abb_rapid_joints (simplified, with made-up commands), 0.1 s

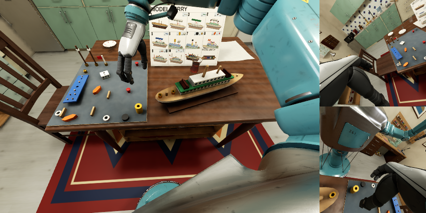R joints 125 28 -102 77 143 -84 -78, 521 -100 195, -1 -2 -100, -55 83 -1, 69, tips 15 4 125, 24 89 126, 7 89 125. L joints 143 73 -66 107 98 -113 36, 416 380 400, 0 0 -100, -100 0 0, 96, tips 15 12 123, 21 -106 124, 4 -106 125. Torso joints 158. Base. Head -26 54. Camera 202 -32 439, 53 -25 -81, -43 -90 0
T_ROB_R: MoveAbsJ [124.7,28.4,-102.2,77.0,142.5,-83.7,-78.2], v10, fine, tool0;
T_ROB_R: g_MoveTo 69.3;
T_ROB_R: Set_thumb [15.1,4.3,124.7];
T_ROB_R: Set_index [23.6,88.6,125.6];
T_ROB_R: Set_middle [6.6,88.8,125.4];
T_ROB_L: MoveAbsJ [143.0,72.9,-66.0,107.3,97.6,-113.0,35.9], v10, fine, tool0;
T_ROB_L: g_MoveTo 96.0;
T_ROB_L: Set_thumb [15.2,12.0,123.1];
T_ROB_L: Set_index [21.2,-105.7,124.2];
T_ROB_L: Set_middle [4.1,-106.2,125.3];
Set_torso [157.9];
Set_base [0.0,0.0,0.0];
Set_head [-25.7,54.4];

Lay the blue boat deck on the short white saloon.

T_ROB_R: MoveAbsJ [124.7,28.2,-102.2,76.7,142.6,-83.8,-78.2], v150, fine, tool0;
T_ROB_R: g_MoveTo 69.7;
T_ROB_R: Set_thumb [15.2,4.3,124.7];
T_ROB_R: Set_index [23.3,89.2,125.5];
T_ROB_R: Set_middle [6.5,89.0,125.4];
T_ROB_L: MoveAbsJ [142.9,73.0,-66.1,107.2,97.5,-112.9,35.8], v300, fine, tool0;
Set_base [23.9,51.0,-3.0];
Set_head [-25.6,54.4];
